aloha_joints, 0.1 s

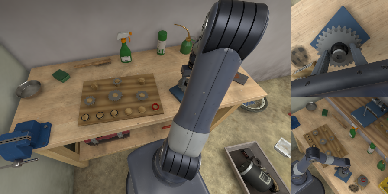R joints 36 33 91 0 55 -23, 416 -254 93, 1 0 -100, 23 97 0, 50. Torso joints 534. Camera 10 131 668, 55 -17 -82, -30 -95 0
[0.621, 0.579, 1.588, 0.005, 0.969, -0.394, 0.45, 0.534]

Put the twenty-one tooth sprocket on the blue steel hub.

[0.621, 0.572, 1.581, 0.005, 0.982, -0.393, 0.50, 0.534]
